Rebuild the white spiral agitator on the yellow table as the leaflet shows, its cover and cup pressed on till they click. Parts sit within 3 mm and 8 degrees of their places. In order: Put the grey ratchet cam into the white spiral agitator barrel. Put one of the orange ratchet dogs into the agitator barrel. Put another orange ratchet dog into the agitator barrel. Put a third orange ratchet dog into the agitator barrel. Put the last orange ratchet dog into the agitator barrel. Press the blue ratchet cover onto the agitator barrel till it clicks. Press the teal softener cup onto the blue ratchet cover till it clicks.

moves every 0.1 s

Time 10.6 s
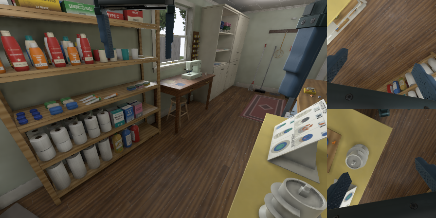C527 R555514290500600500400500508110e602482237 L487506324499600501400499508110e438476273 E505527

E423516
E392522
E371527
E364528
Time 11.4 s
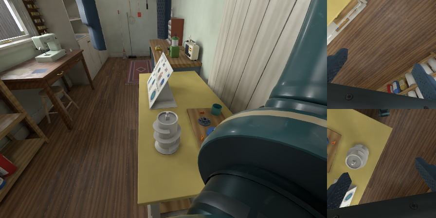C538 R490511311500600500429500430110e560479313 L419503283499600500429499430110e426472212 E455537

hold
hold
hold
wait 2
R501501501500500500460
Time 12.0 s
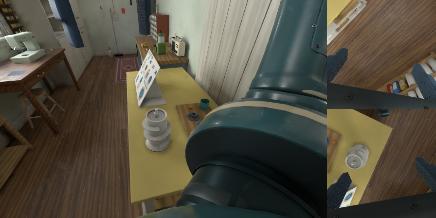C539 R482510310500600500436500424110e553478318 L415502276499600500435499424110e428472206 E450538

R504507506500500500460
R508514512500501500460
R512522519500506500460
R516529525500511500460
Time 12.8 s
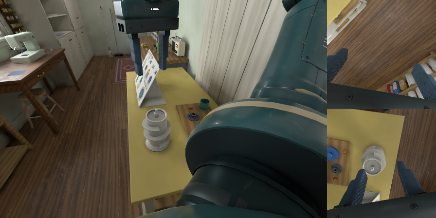C539 R495533329500600500414500450047e567494328 L415502276499600500435499424110e428472206 E450538

R521537531501526500500
R520534530501525499500
R519533529500526499500
R519532528500527500500
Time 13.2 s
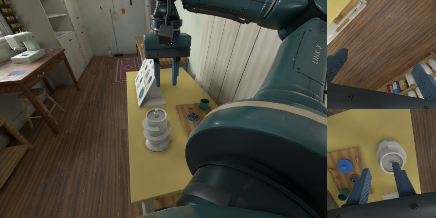C539 R502547341500600500402500481037e576508332 L415502276499600500435499424110e428472206 E450538

R518531527501526500500
R517531526501525499500e511534506
R517531526500526499500e512519498
R518529526500526500500e513503490
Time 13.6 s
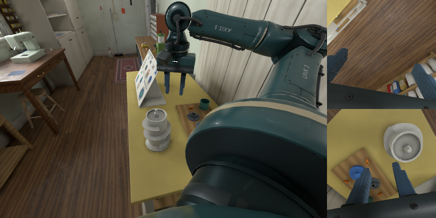C539 R510563353500600499403500525037e581521334 L415502276499600500435499424110e428472206 E450538

R519528526501526500500e510496489
R519530526501526499500
R518531527501527500500
R518531527501526500500
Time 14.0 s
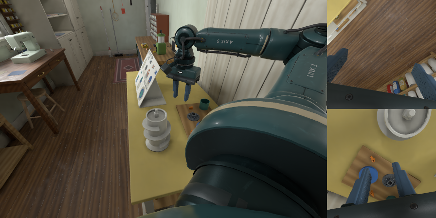C539 R517574363500600499417500556037e585520330 L415502276499600500435499424110e428472206 E450538

R519532528501526500500
R519533528500526500500
R519534529500526500500
R520535530500525500500
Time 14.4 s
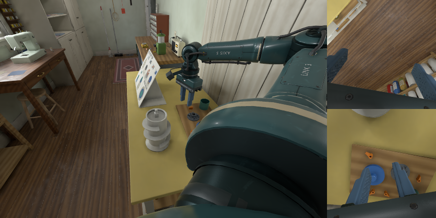C539 R526590377500600499450500587037e584521331 L415502276499600500435499424110e428472206 E450538

R521537532501525500500
R523541534501525500500
R524542536501523500500
R523541535501520500500
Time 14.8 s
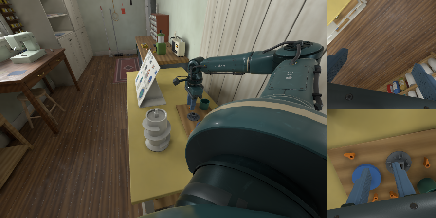C539 R536607391499600500485500599037e582530336 L415502276499600500435499424110e428472206 E450538

R519535529501514499500
R515529523500508499500
R509522514500503500500
R503516507
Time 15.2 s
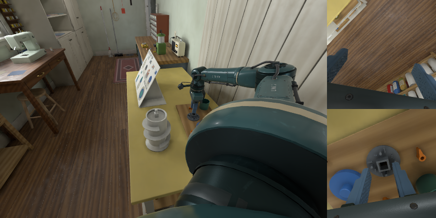C539 R542619401500600499499501600037e579543339 L415502276499600500435499424110e428472206 E450538

R501509502
hold
hold
hold
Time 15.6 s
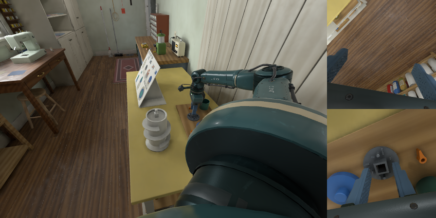C539 R542623402500600500499500600037e579545340 L415502276499600500435499424110e428472206 E450538

R498505499
R496511499500499500500
R495515498
R497514499
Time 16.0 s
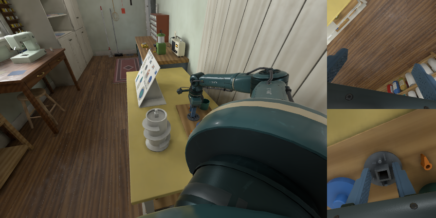C539 R541627401500600500498500600037e578547340 L415502276499600500435499424110e428472206 E450538

R499511499
R499508500
hold
hold
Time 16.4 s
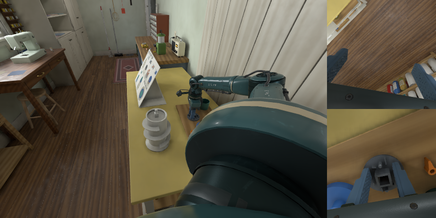C539 R541630401500600500498500600037e577550340 L415502276499600500435499424110e428472206 E450538

hold
R500500500501500500493
hold
hold
R500500500500500500493
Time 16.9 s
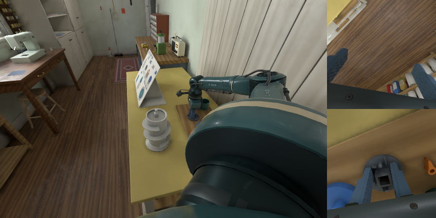C539 R541630401500600501498499600030e577549340 L415502276499600500435499424110e428472206 E450538

hold
R500500500500500500493
hold
R500500500500500500493
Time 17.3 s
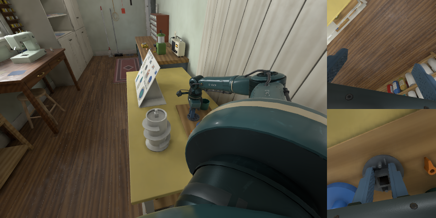C539 R541630401500600501498499600024e577549340 L415502276499600500435499424110e428472206 E450538

R500496500
R500490500
R500485500
R500482500
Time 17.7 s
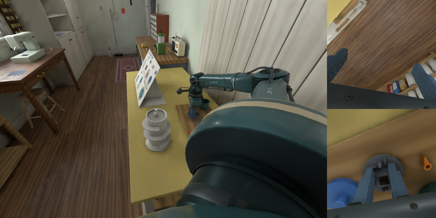C539 R541626401500600501498499600024e578547340 L415502276499600500435499424110e428472206 E450538

R500485500
R500492500
hold
hold
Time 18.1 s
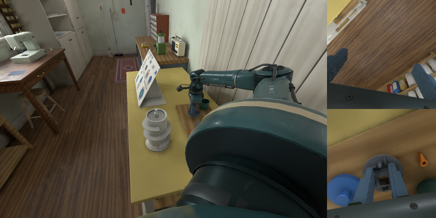C539 R541623401500600501498499600024e579545340 L415502276499600500435499424110e428472206 E450538

R494494496
R487487492500499500500
R479478488500498500500
R473472485499496500500
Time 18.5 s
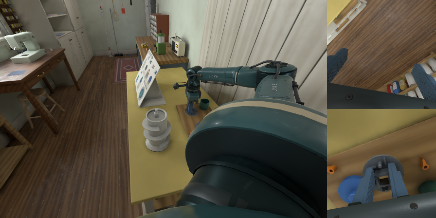C539 R534616397500600501496499600024e579542339 L415502276499600500435499424110e428472206 E450538

R466465480499495500500
R460460477499494500500
R458458475499493500500
R458458475499492500500
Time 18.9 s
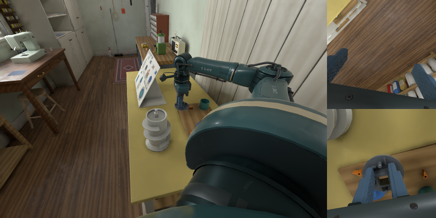C539 R517598387500600500486500599024e577545341 L415502276499600500435499424110e428472206 E450538

R459458476499492500500
R461460477499493500500e472520514
R465465480500495500500e471509514
R471470483500496500500e475501512
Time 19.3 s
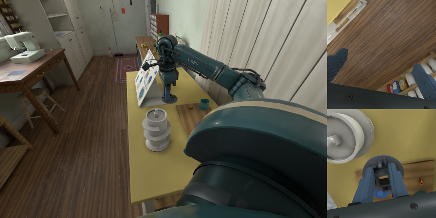C539 R503583379500600501478499598024e566553346 L415502276499600500435499424110e428472206 E450538

R478478487e481497509
R485485492e487496506
R492493496
R498498499
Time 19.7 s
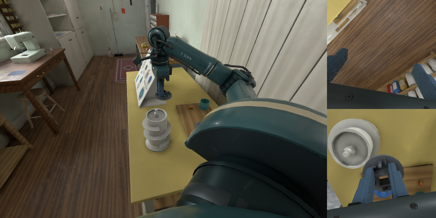C539 R496575375500600501476500597024e560551349 L415502276499600500435499424110e428472206 E450538

hold
hold
R497501493e501497500
R494501485e502494500
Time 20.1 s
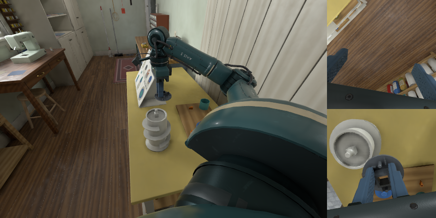C539 R495576373500600500476500597024e560551349 L415502276499600500435499424110e428472206 E450538

R491500478e503491500
R490500474e502495500
R489501473499499501500e497499501
R490503474e497499501
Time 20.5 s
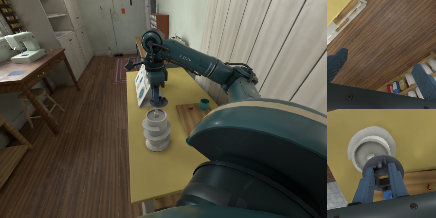C539 R491576364500600501475499597024e560549349 L415502276499600500435499424110e428472206 E450538

R492504480e498496501
R494505486e498496501
R497506493
R499507497
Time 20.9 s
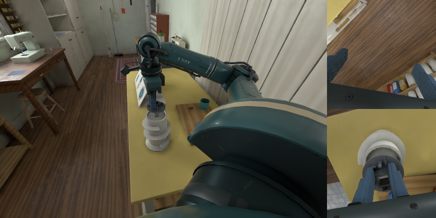C539 R489578357500600500475500597024e560548350 L415502276499600500435499424110e428472206 E450538

hold
hold
hold
R500504501
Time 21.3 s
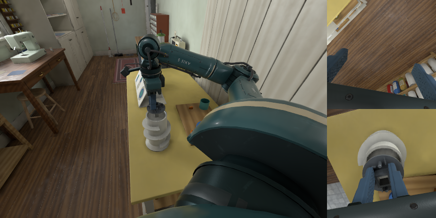C539 R489579357499600500475500597024e560548349 L415502276499600500435499424110e428472206 E450538

R500507501
R500508501
R500509501
R500509500
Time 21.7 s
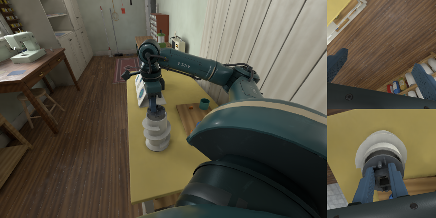C539 R489583357500600500475500597024e561548349 L415502276499600500435499424110e428472206 E450538

R500509500
R500509500
R500509500
R500509500
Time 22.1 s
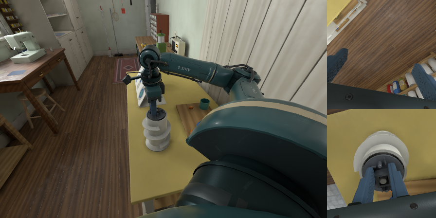C539 R489587357500600500475500597024e562549349 L415502276499600500435499424110e428472206 E450538

R500509500
R500508500
R500506500
R500503500
